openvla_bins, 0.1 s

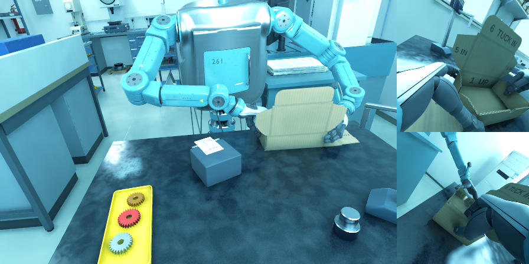R 235 2 864, 37 82 45, 93 -32 -17, 7, tips 15 31 124, 15 62 125, 6 44 68. L 425 -10 858, -88 44 19, -5 -48 88, 96, tips 15 23 117, 21 -118 117, 4 -115 121. Base. Camera 477, -8 -87 -48

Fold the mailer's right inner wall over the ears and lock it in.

128 129 128 128 126 131 0 128 129 128 128 127 128 128 128 127 128 128 128 128 128 128 255 128 128 128 128 128 128 128 128 128 128 128 128
